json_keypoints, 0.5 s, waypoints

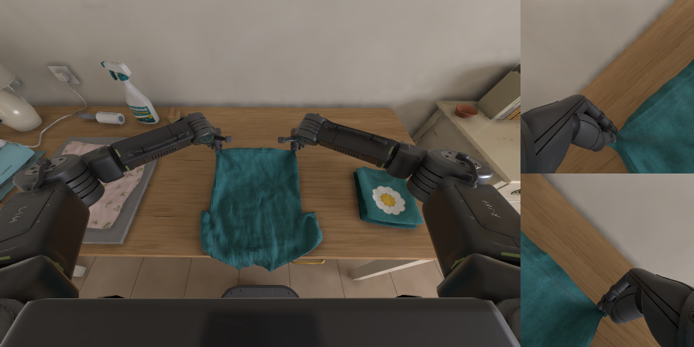R 618 -128 879, 0 0 -100, 100 0 0, 0, tips 12 41 101, 18 39 104, 3 39 106, -11 38 102, -24 40 92. L 621 157 879, 0 0 -100, -100 0 0, 0, tips 11 -34 104, 18 -42 105, 4 -38 105, -11 -39 102, -23 -40 91. Base. Head 0 54. Camera 128 0 1403, 58 0 -82, 0 -100 0
{"right": {"points": [618.1, -127.4, 999.3, 608.2, -127.8, 879.3, 628.2, -127.9, 879.4], "thumb": [11.5, 41.0, 101.3], "index": [17.6, 38.7, 104.3], "middle": [3.2, 38.9, 105.7], "ring": [-10.6, 38.4, 102.3], "little": [-23.6, 39.8, 91.9]}, "left": {"points": [620.9, 156.6, 999.0, 610.7, 156.5, 879.0, 630.7, 156.5, 879.0], "thumb": [10.9, -33.6, 104.1], "index": [18.3, -41.8, 105.4], "middle": [3.6, -38.2, 105.3], "ring": [-10.6, -38.5, 102.2], "little": [-22.8, -39.6, 91.3]}, "base": [0.0, 0.0, 0.000], "head": [-0.001, 0.950]}

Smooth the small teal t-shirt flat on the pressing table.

{"right": {"points": [641.0, -124.3, 954.7, 618.4, -124.7, 836.4, 638.3, -124.7, 834.3], "thumb": [17.4, 65.8, 84.8], "index": [15.5, 21.1, 94.5], "middle": [4.6, 27.8, 99.0], "ring": [-10.6, 38.9, 102.3], "little": [-23.3, 40.3, 91.9]}, "left": {"points": [642.7, 160.9, 954.5, 619.6, 161.3, 836.3, 639.4, 161.3, 834.1], "thumb": [17.9, -67.6, 83.6], "index": [15.1, -21.0, 94.1], "middle": [4.5, -28.0, 98.9], "ring": [-10.6, -38.4, 102.2], "little": [-22.6, -39.5, 91.2]}}
